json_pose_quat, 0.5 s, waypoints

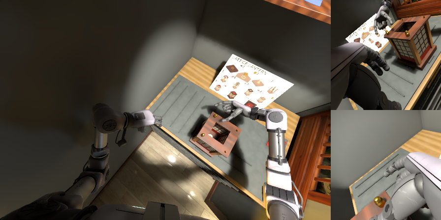R 472 -270 277, -33 78 -53, 95 26 -19, 56, tips 15 0 124, 25 97 125, 5 44 74, -11 40 66, -27 38 59. L 330 89 323, -4 -18 -98, -51 85 -13, 63, tips 15 -7 124, 24 -86 126, 5 -86 126, -11 -40 66, -27 -38 59. Base. Camera 215 7 879, 36 5 -93, 13 -99 0
{"right": {"position": [0.472, -0.270, 0.277], "rotation": [0.430, -0.566, -0.668, -0.220], "gripper": 0.056, "thumb": [0.015, 0.000, 0.124], "index": [0.025, 0.097, 0.125], "middle": [0.005, 0.044, 0.074], "ring": [-0.011, 0.040, 0.066], "little": [-0.027, 0.038, 0.059]}, "left": {"position": [0.330, 0.089, 0.323], "rotation": [0.046, 0.264, -0.960, 0.081], "gripper": 0.063, "thumb": [0.015, -0.007, 0.124], "index": [0.024, -0.086, 0.126], "middle": [0.005, -0.086, 0.126], "ring": [-0.011, -0.040, 0.066], "little": [-0.027, -0.038, 0.059]}, "base": [0.000, 0.000, 0.000]}

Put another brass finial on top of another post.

{"right": {"position": [0.473, -0.276, 0.277], "rotation": [0.413, -0.563, -0.683, -0.214], "gripper": 0.068, "thumb": [0.015, -0.010, 0.123], "index": [0.025, 0.100, 0.126]}, "left": {"gripper": 0.064}}
